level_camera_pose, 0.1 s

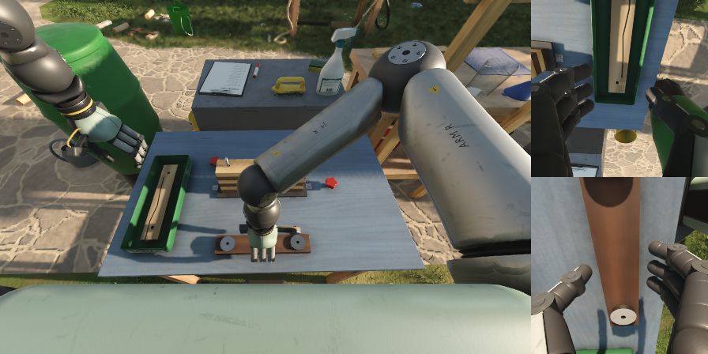R -7 604 170, 0 100 0, 2 0 -100, 63, tips 0 -41 144, 23 40 146, 0 40 146, -23 40 146. L -374 403 334, 0 100 0, -100 0 -3, 60, tips 0 40 145, 23 -38 147, 0 -38 147, -23 -37 147. Base. Head 0 56. Camera 656, 0 83 56, 100 0 0
R498651292500600500502500400063t500500500i500500500m500500500r500500500 L407601333500600500400500497060t500500500i500500500m500500500r500500500 B500500500 E500500

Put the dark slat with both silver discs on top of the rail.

R498652293499600500502500400064t500499500
